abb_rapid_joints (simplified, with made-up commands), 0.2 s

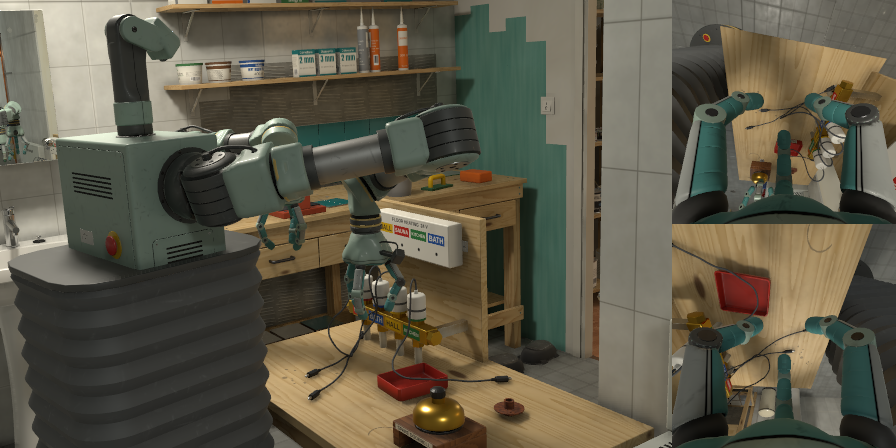R joints 108 49 -122 134 -118 81 95, 363 -222 197, 0 0 -100, -81 59 0, 55, tips 0 -35 146, 31 18 146, -30 18 146. L joints 89 34 -83 114 -129 118 69, 444 127 261, 0 1 -100, 87 49 0, 54, tips 0 35 146, 30 -17 147, -31 -18 146. Torso joints 449. Base. Camera -637 -1254 662, 65 73 -20, 74 -67 -6
T_ROB_R: MoveAbsJ [107.6,48.6,-121.8,133.5,-117.8,81.2,95.3], v10, fine, tool0;
T_ROB_R: g_MoveTo 54.7;
T_ROB_R: Set_thumb [0.0,-35.2,146.2];
T_ROB_R: Set_index [30.9,17.8,146.2];
T_ROB_R: Set_middle [-30.3,17.9,146.2];
T_ROB_L: MoveAbsJ [88.7,33.6,-83.2,113.5,-128.9,118.4,69.3], v10, fine, tool0;
T_ROB_L: g_MoveTo 54.1;
T_ROB_L: Set_thumb [0.0,35.1,146.2];
T_ROB_L: Set_index [30.3,-17.3,146.6];
T_ROB_L: Set_middle [-30.6,-17.6,146.5];
Set_torso [448.9];
Set_base [0.0,0.0,0.0];

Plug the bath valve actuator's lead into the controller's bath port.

T_ROB_R: MoveAbsJ [106.7,48.8,-122.1,133.4,-118.7,81.2,98.3], v40, fine, tool0;
T_ROB_R: g_MoveTo 54.9;
T_ROB_R: Set_thumb [0.0,-35.3,146.2];
T_ROB_R: Set_index [31.0,17.8,146.2];
T_ROB_R: Set_middle [-30.4,18.1,146.1];
T_ROB_L: MoveAbsJ [88.6,33.5,-83.3,113.5,-129.0,118.4,69.3], v10, fine, tool0;
T_ROB_L: g_MoveTo 53.9;
T_ROB_L: Set_thumb [0.0,34.9,146.2];
T_ROB_L: Set_index [30.4,-17.2,146.5];
T_ROB_L: Set_middle [-30.4,-17.4,146.4];
Set_base [0.1,0.1,0.0];
